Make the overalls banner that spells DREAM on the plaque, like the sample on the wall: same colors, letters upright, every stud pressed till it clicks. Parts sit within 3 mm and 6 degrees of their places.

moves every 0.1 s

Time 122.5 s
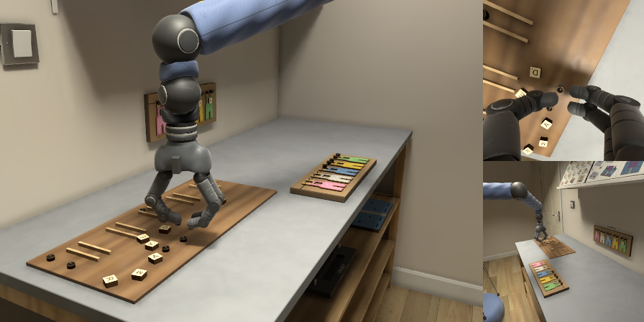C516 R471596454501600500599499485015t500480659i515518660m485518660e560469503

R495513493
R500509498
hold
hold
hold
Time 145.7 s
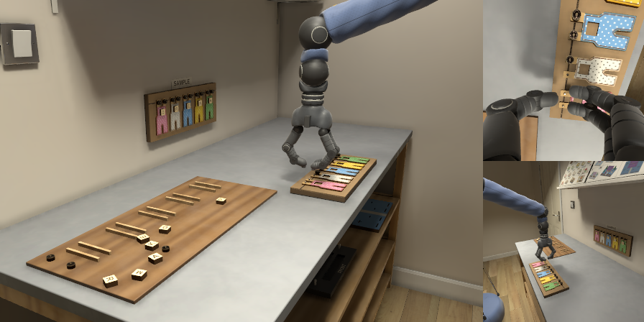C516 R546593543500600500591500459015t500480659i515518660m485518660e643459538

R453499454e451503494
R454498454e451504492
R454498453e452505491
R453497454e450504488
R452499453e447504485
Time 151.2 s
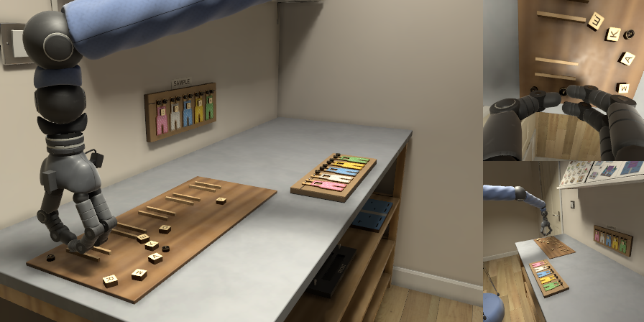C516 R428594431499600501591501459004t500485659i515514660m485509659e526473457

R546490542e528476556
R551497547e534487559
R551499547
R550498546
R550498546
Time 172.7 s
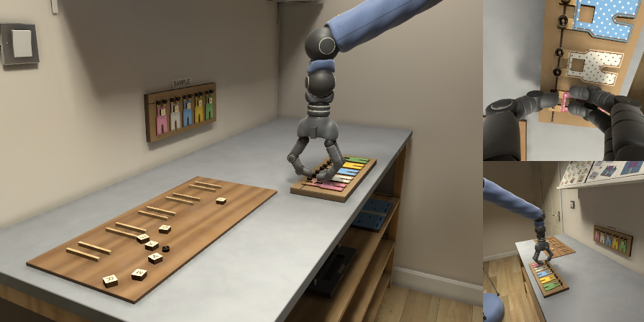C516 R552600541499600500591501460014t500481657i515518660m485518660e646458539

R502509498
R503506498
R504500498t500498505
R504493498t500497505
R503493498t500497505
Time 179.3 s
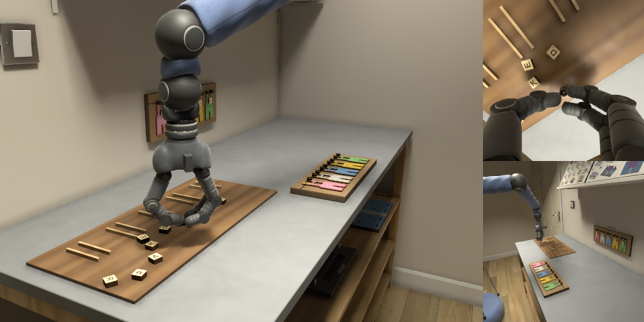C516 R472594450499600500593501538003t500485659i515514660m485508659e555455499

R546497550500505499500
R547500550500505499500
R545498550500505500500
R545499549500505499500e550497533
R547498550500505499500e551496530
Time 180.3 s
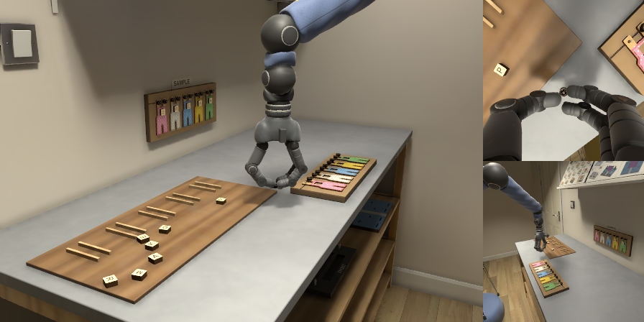C516 R524593508500600499598500519003t500485659i515514660m485508659e611451532

R545499548501505499500e550501514
R543499546501505500500e548501511
R537499540501504500500e545511509
R531501532500503499500e538516507
R520505520500502499500
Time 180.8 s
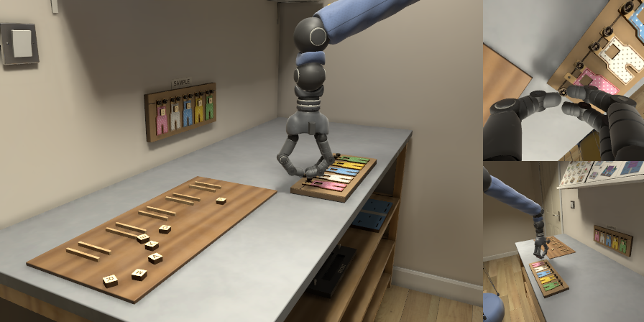C516 R543594529500600499599500512003t500485659i515514660m485508659e637454538

R510506511
R504505503
hold
R500498498501500500500
hold
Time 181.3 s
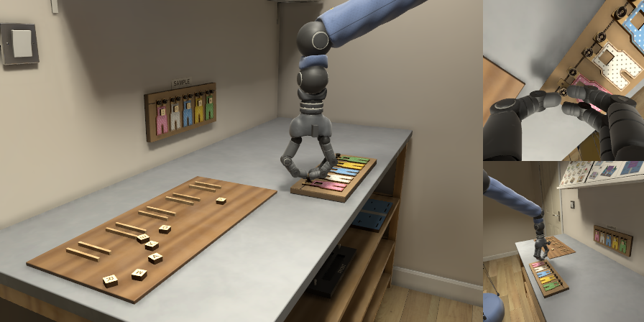C516 R546596532500600500599500511003t500485659i515514660m485508659e640456538

R500499499
R499501502
R498502505
R498502504
R499502501
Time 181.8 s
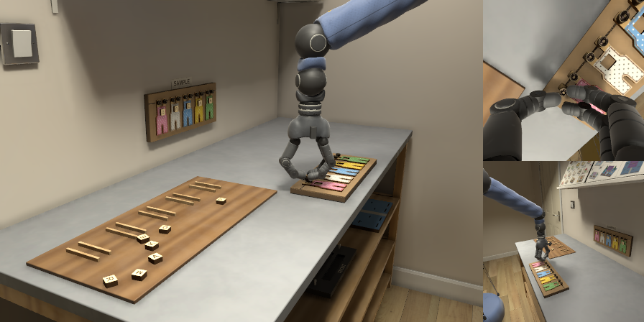C516 R545598534500600500599500511003t500485659i515514660m485508659e639456538

R500502500
R500502499
R500502499
R500502499
hold
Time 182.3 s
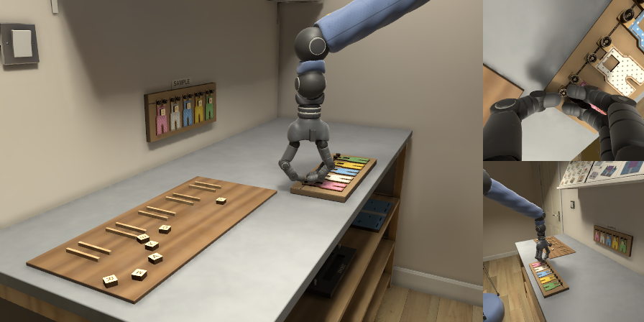C516 R545600534500600500599500511003t500485659i515514660m485508659e638457538

hold
hold
Rt500502499i500498499
R501499498t500501500i500499500
Rt500498500i500502500m500502500
R501498499t500497500i500503500m500503500
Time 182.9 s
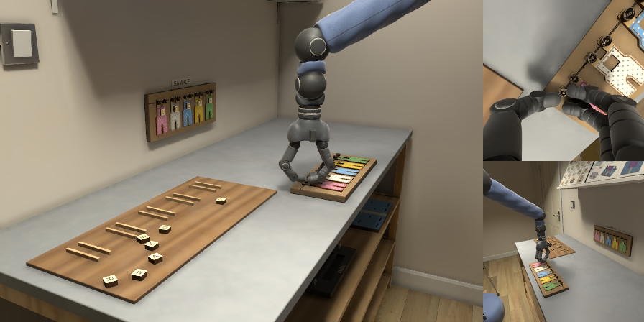C516 R545600534500600500599500511005t500484659i515515661m485509659e638457538

R500496499t500495500i500505500m500505500
R500495499i500503500m500508501
R501495499t500498500
R503495500
R506496502
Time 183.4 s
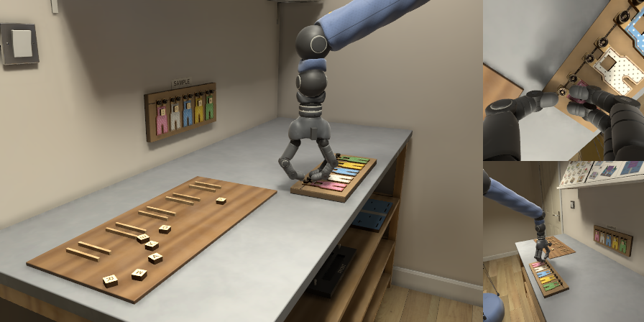C516 R546599534500600500599500511015t500480659i515518661m485517660e639457538

R509497504m500501500
R509498504
R507500502
R503503501
R501505499e502511501
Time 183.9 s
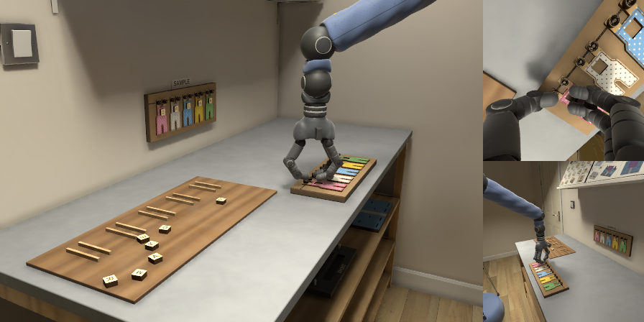C516 R549599536500600500599500511015t500481658i515518661m485518660e642457538

R500507499e501513501
R502509499e501514501
R502509499
R503507499t500497504
R503500499t500497505
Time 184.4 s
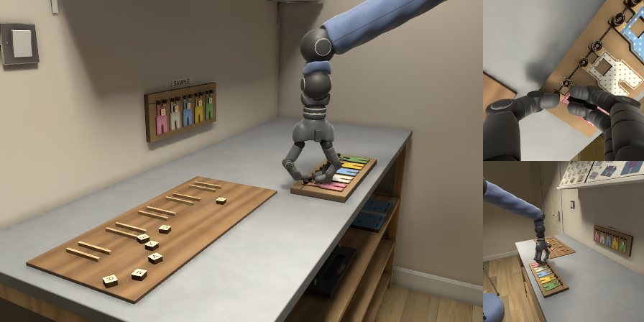C516 R548600536499600500599501511013t500482655i515518661m485518660e644461539

R504493499t500496506
R502494499t500497505
Rt500498503
R500497498t500500501
Rt500500499
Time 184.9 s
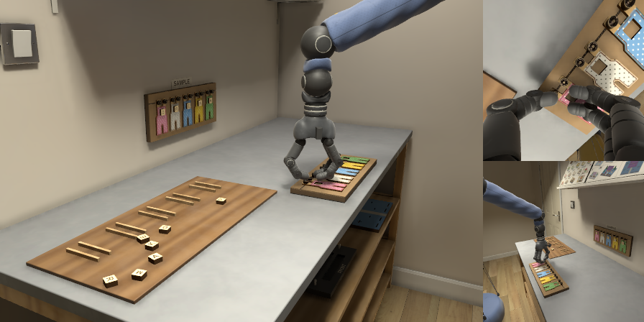C516 R549599536500600500599500511016t500479661i515518661m485518660e644460539

hold
Rt500501498
R500495498t500498499i500502499m500503500
R498488496
R489484490500501501500
R476486480500502500500i500501500
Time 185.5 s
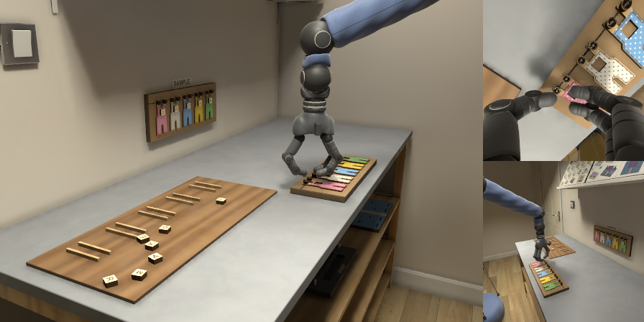C516 R547595535500600500599500510020t500478659i515520660m485520660e644459538

R463491470500503500500e462498496
R454496462500504500500e451501493
R452498460500505500500e449504491
R451499459500506500500e446505488
R452498460500507500500
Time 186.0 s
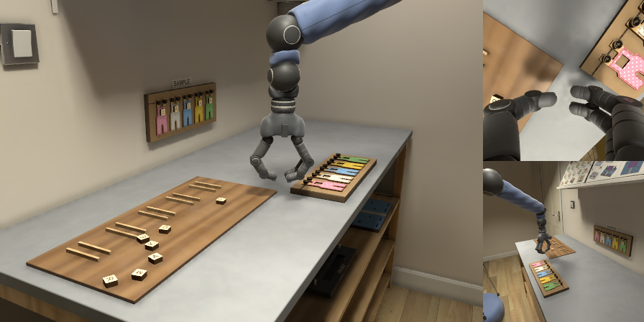C516 R523593516500600500600500502020t500478659i515520660m485521660e619459535

R452498459500507500500
R451497460501507500500
R450499459501507501500
R451499460500506501500e450507478
R452498461500506501500e451506476
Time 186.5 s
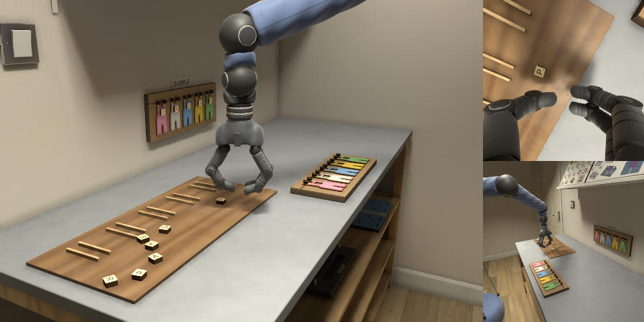C516 R499594497500600500600500490020t500478659i515520660m485521660e591462524

R451498459500507501500e450507472
R452500459500507500500
R451498460501506501500
R455500462501506501500
R460501467500506501500
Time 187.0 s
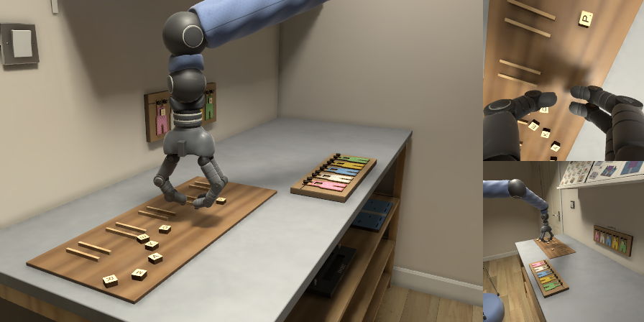C516 R470594474500600500597500477020t500478659i515520660m485521660e565466507

R468505474500505501500
R479510482
R490512490501501501500
R498510496
hold
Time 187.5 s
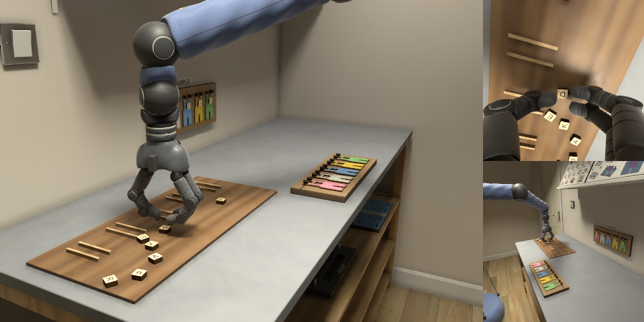C516 R460599466500600500596500472020t500478659i515520660m485521660e555471498

R501499500500500500500
hold
hold
R500503500
R500507501
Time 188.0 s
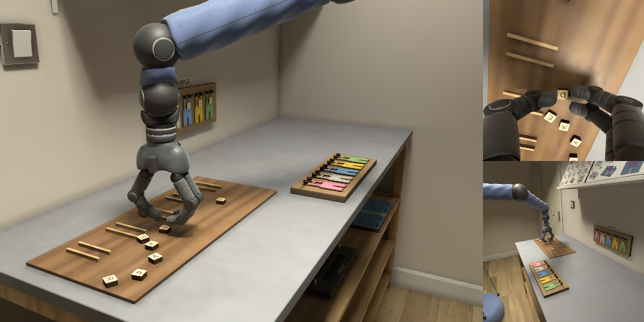C516 R460600466500600500596500472020t500478659i515520660m485521660e555472498

R500507501
R500506500
R501504499
R501502498t500505500i500496500m500496500
Ri500495500m500495500
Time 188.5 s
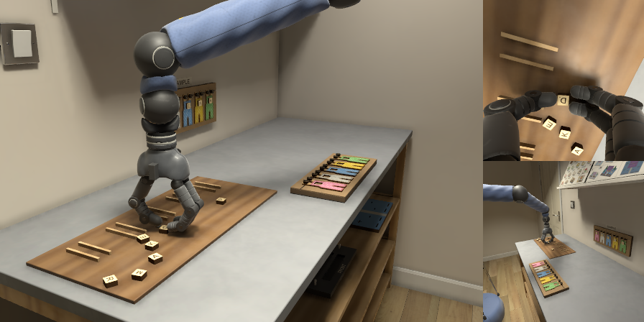C516 R460603467500600500596500472018t500479659i515520660m485520660e555474498

R500499499t500505500m500495500
R500499499t500503500i500496500m500496500
Rt500500499i500500499m500499499
Rt500501498i500499499m500497498
Rt500502497
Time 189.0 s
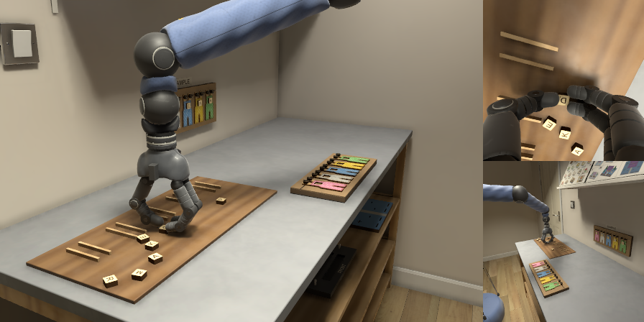C516 R460603467500600500596500472012t500482658i515515659m485517660e555474498

R500498499t500503498
R501492499t500504499i500498500m500496499
R502485500
R511477506500503500500
R522474514500508500500i500499500m500494498
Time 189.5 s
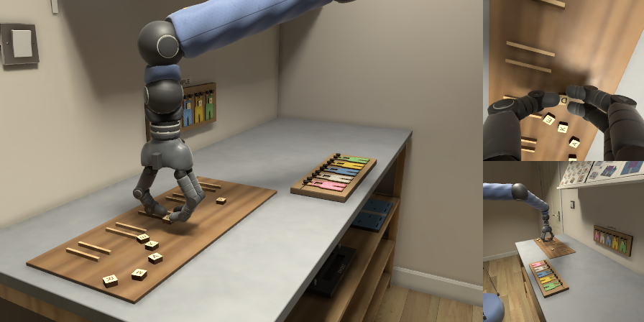C516 R462598468500600500596500470010t500483658i515513659m485518661e557471501

R537481525500514500500t500504498
R548491533500520500500i500499499
R555498537500526500500e551503537
R555499538499530499500
R555498538499531499500
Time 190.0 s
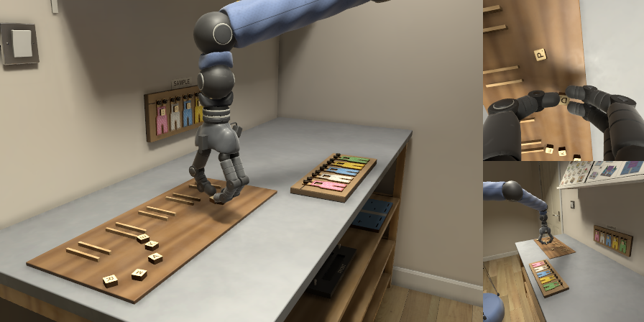C516 R486593486499600500576501435010t500483659i515512658m485517661e582469519

R555499538500531499500
R554499537500530499500
R554499536500530499500e557504522
R555499538500531500500e556502519
R555498538500531500500e559500517
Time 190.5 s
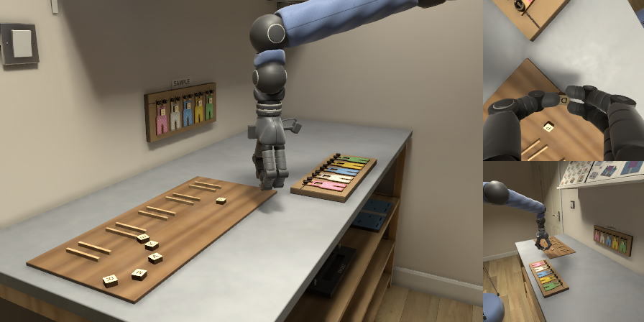C516 R519593509499600500522501403010t500483659i515512658m485517661e615471533

R554498537500530499500
R554499537500530499500
R552498537500530500500m500493496
R551499535500529500500
R544502530500524499500e542501502
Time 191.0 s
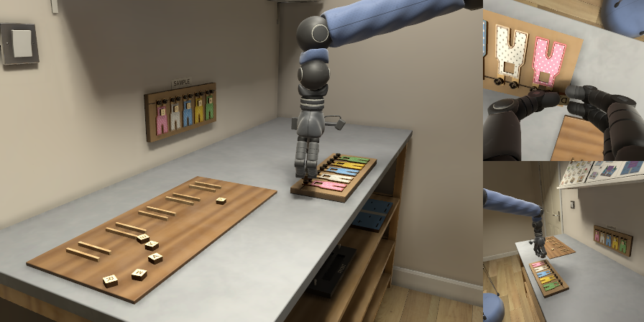C516 R547594529499600500468500405010t500483659i515512658m485517661e647472538

R533504522500518499500e529498501
R520507513500511500500e517502500
R511510506500505500500
R504506502
R501502499501500499500
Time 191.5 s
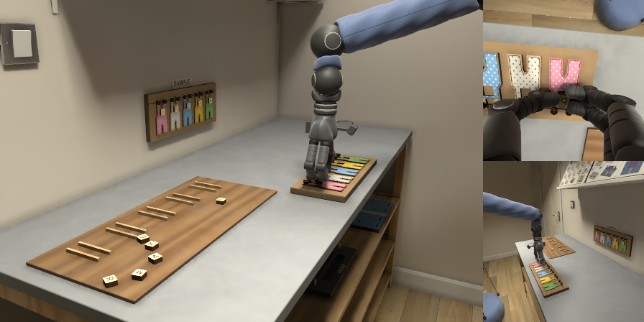C516 R555598535500600500455500411010t500483659i515512658m485517661e656473538

hold
hold
R500500500500497500500
R500502501500495500500
R500502500500496500500
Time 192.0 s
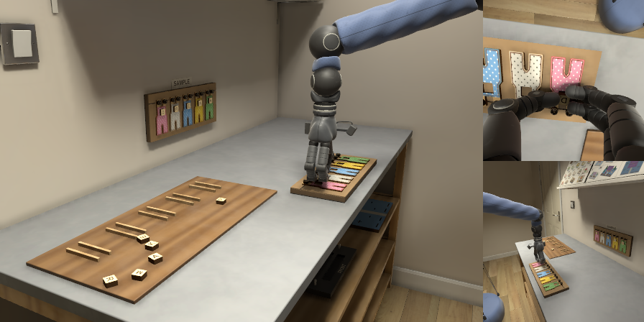C516 R555599535500600500459500409010t500483659i515512658m485517661e655473538

R500502499
R500502499
R500502499
R500501498
R500501498
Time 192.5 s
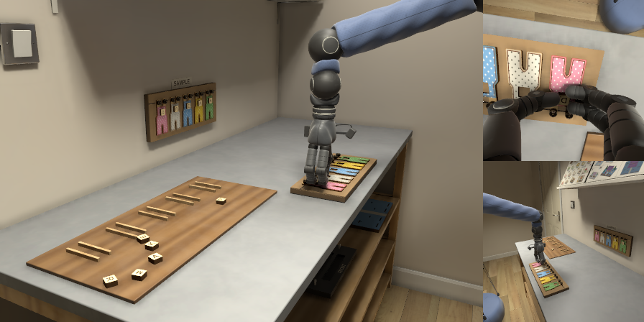C516 R555600535500600500460500409010t500483659i515512658m485517661e655474538

hold
R501499499
hold
hold
Rt500503499m500495498
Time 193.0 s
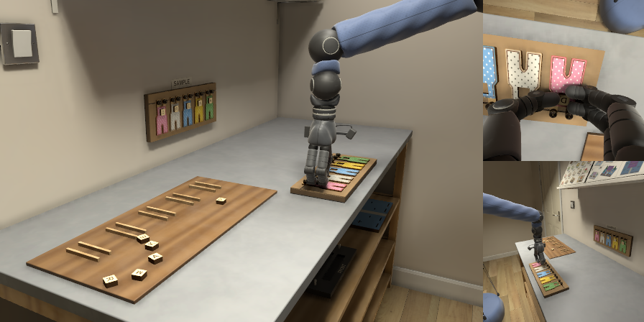C516 R555601535500600500460500409010t500482659i515512658m485517660e655474538

R500498499t500501499m500498499
R500497499t500499500i500501500m500501500
R500496499t500498500i500502500m500503500
R499489497t500496500i500504500m500504500
R496482493500499500500t500496500i500506501m500503500
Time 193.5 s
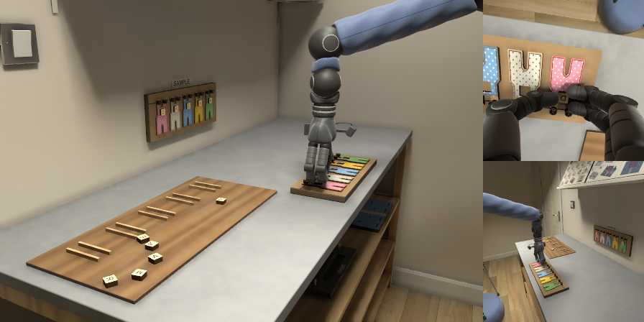C516 R554598535500600500460500409015t500480659i515515658m485520660e655473538

R484481481500498500500i500506502
R472486468500497500500e471497500
R462492457500494500500
R456496451500492500500
R455498449500490500500i500501500e445503493
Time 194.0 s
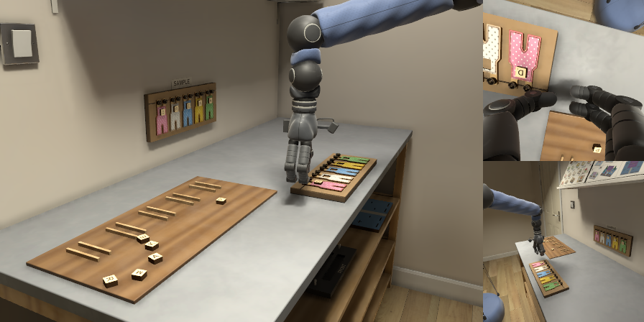C516 R539593518500600500467500405020t500478659i515519660m485521660e639473538

R455499449500488500500e439492490
R455498449500487500500e440490488
R456498449500487500500e442499485
R456499449500487500500e446505483
R455498449500488501500e445502480
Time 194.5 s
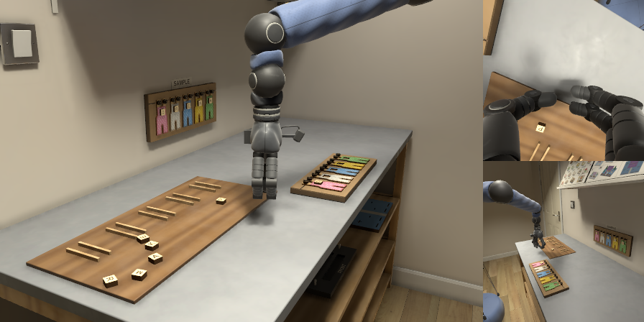C516 R514593491500600500490500400021t500477659i515520660m485521660e607470531

R456499449500488500500
R456498449500487500500
R455498448500487501500e443491470
R456498450500488501500e442485466
R455497450500487500500e445492463
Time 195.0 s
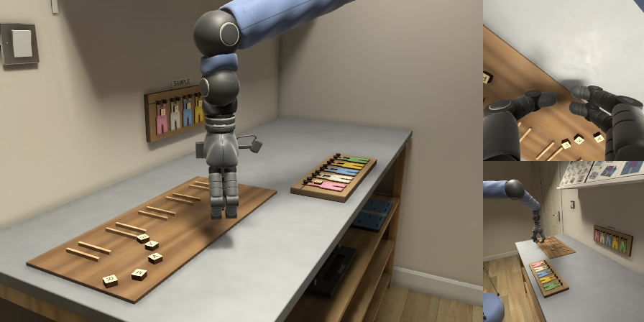C516 R487593461501600500516500401021t500478659i515520660m485521660e575467515

R455498450500487500500e451500462
R456499450500487501500e452505460
R455498449500487501500e453503456
R456499449500488501500e455504454
R455498449500488501500e457503451
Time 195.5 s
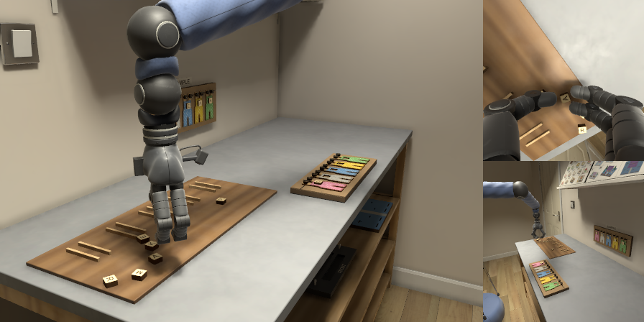C516 R463593435501600500539500408021t500478659i515520660m485521660e549467492

R457500451500488501500e460505450
R459499453500489501500e463504449
R466503460500492501500e471506455
R474507468500495501500
R485512482500497501500
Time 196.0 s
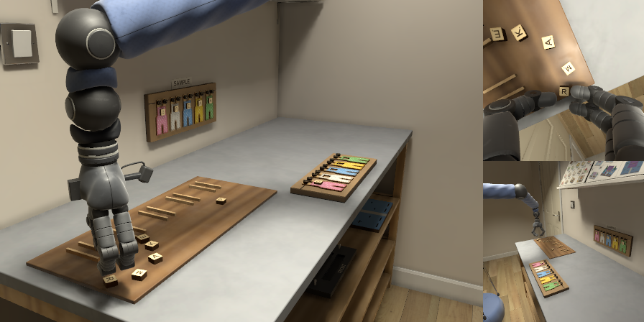C516 R445595415501600500552499415021t500478659i515520660m485521660e531469467

R494513493
R499508499
R501502499
hold
hold
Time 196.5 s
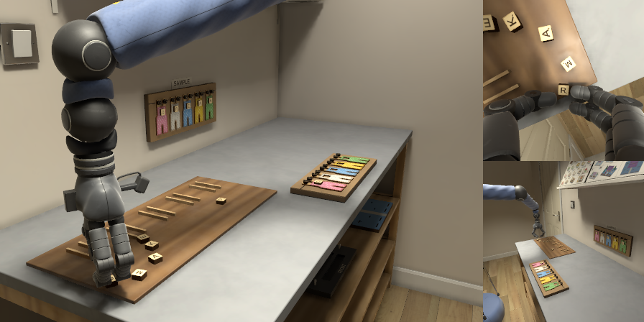C516 R443599413500600500553500416021t500478659i515520660m485521660e530472465

R500502498501499500500
R500506498
R500508498
R500506500500500501500
R501503500
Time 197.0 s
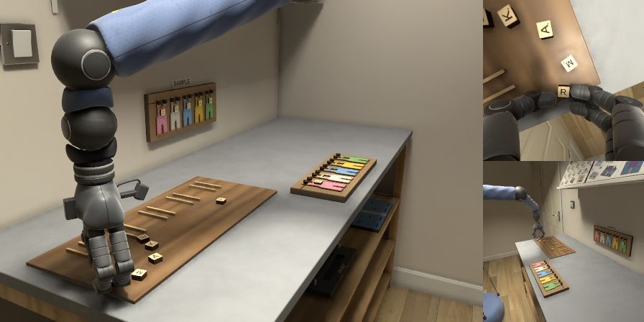C516 R443602413500600500554500416021t500478659i515520660m485521660e529474464

R501502499t500505500i500496500m500495500
Rt500506500i500495500
R500500498m500494499
Rt500504500i500496500
Rt500500498i500499499m500499499
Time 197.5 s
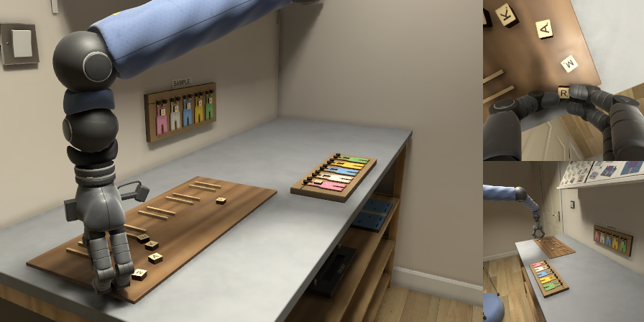C516 R443603413500600500554500416011t500482659i515517660m485515660e530474464

R501500499t500502497i500497498m500499499
Ri500496498m500499499
Rt500503498
Rt500504499m500498500
R500495499
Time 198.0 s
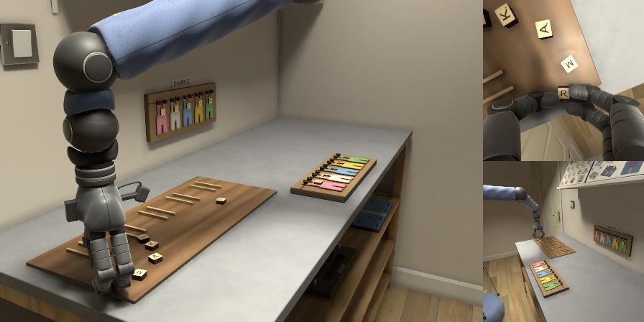C516 R443603413500600500554500416011t500482658i515517660m485513659e530474464

R500489499m500498500
R506481505500499500500t500504498i500494498
R515475515500497500500
R526477529500493500500
R538486542500489499500e528484544
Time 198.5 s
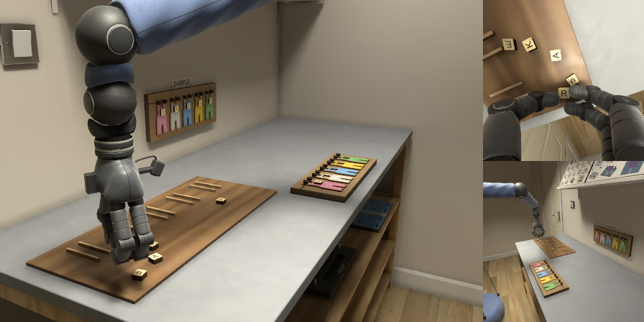C516 R451594422499600501560501420010t500483659i515517661m485512659e535467474

R545495550500485499500e533485548
R546498553500480499500e538487548
R546500551499477499500e539486546
R546499550500476499500
R546498552500475499500
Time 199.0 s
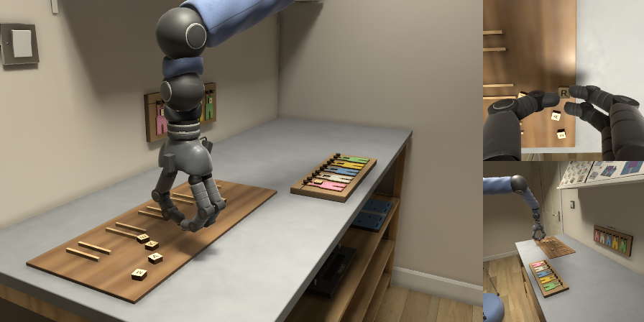C516 R476593450499600501587501450010t500483659i515517661m485512659e556458500

R546499552500474499500
R546499551500474499500e545486535
R546498551500474499500e544485531
R546498551500475499500i500493497m500499500e545488529
R546498551500475499500e548487528
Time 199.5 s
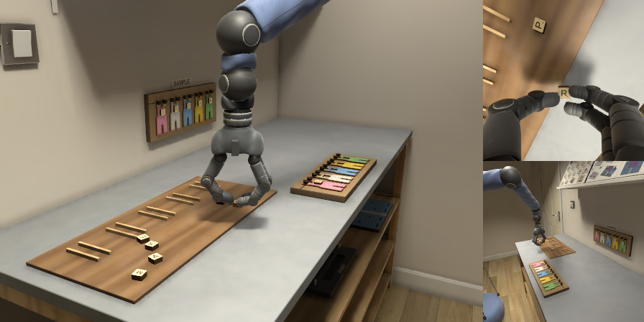C516 R498593476499600500600501491009t500483659i515517661m485512659e581450518

R547500552500475499500e548489525
R545498551500475499500e547490522
R546498551500474499500e548489520
R546498550500474500500e549492518
R546498550500475499500e549492516
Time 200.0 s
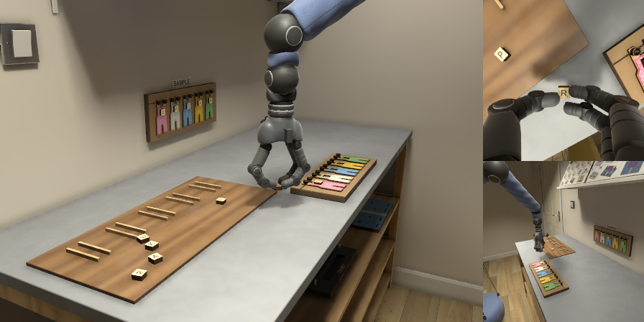C516 R525593507499600500591501542009t500483659i515517661m485511659e608443530

R545498551500475499500e546493513
R544499551500475500500e546494511
R544499548500476500500e552507512
R543498548501477500500e560525513
R543499548501479499500e562535511
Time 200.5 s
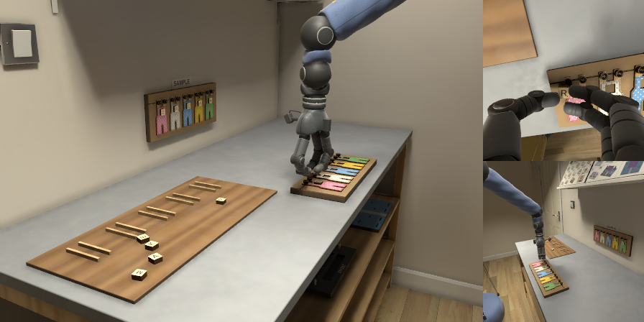C516 R549593534499600500563500578009t500483659i515517661m485511659e637445537

R541500546501482499500e556537507
R535502538500486499500t500504499i500493496e545529504
R525505527500490500500e526519501
R513508515501495500500e508510500
R505508506e499506500
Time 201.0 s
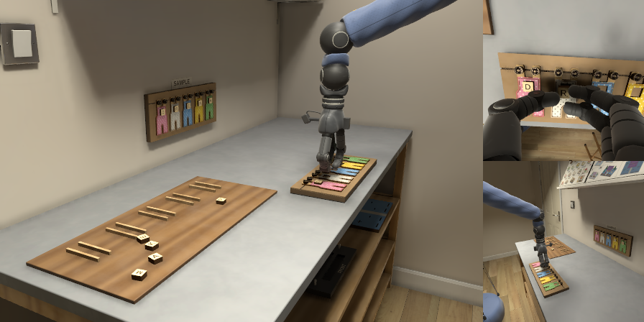C516 R563597550500600500547500588009t500482660i515517660m485511659e658457539

R501504501
R501500499501500500500
hold
hold
hold
hold
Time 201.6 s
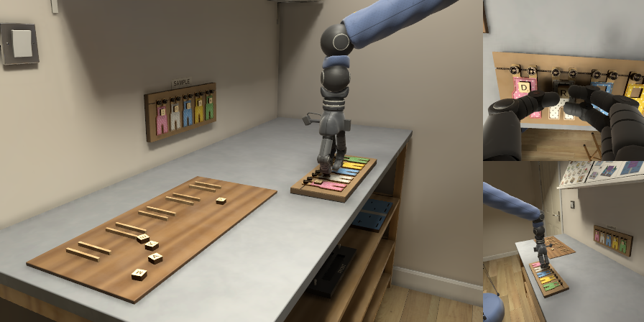C516 R564598551500600500547500588009t500482660i515517660m485511659e658458539

R499498498
hold
hold
hold
R501500498500501500500
R502502498500502500500
